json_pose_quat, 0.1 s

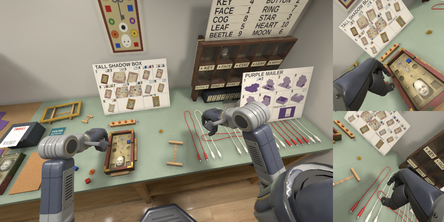R 409 -247 144, 0 0 -100, 99 14 0, 24, tips 15 19 124, 15 74 125, 7 43 74, -10 40 66, -21 39 59. L 438 216 79, 0 -1 -100, -98 17 0, 11, tips 15 -29 124, 15 -65 126, 6 -44 74, -9 -40 66, -21 -39 60. Base. Camera 110 -13 620, 67 -11 -73, -17 -99 0
{"right": {"position": [0.409, -0.247, 0.144], "rotation": [0.002, 0.654, 0.756, 0.000], "gripper": 0.024, "thumb": [0.015, 0.019, 0.124], "index": [0.015, 0.074, 0.125], "middle": [0.007, 0.043, 0.074], "ring": [-0.010, 0.040, 0.066], "little": [-0.021, 0.039, 0.059]}, "left": {"position": [0.438, 0.216, 0.079], "rotation": [0.005, 0.642, -0.766, 0.004], "gripper": 0.011, "thumb": [0.015, -0.029, 0.124], "index": [0.015, -0.065, 0.126], "middle": [0.006, -0.044, 0.074], "ring": [-0.009, -0.040, 0.066], "little": [-0.021, -0.039, 0.060]}, "base": [0.000, 0.000, 0.000]}

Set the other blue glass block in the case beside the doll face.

{"right": {"thumb": [0.015, 0.020, 0.124], "index": [0.015, 0.073, 0.125]}, "left": {"position": [0.420, 0.265, 0.079], "rotation": [0.003, 0.598, -0.801, 0.002], "index": [0.015, -0.064, 0.126], "ring": [-0.010, -0.039, 0.065], "little": [-0.021, -0.039, 0.059]}}
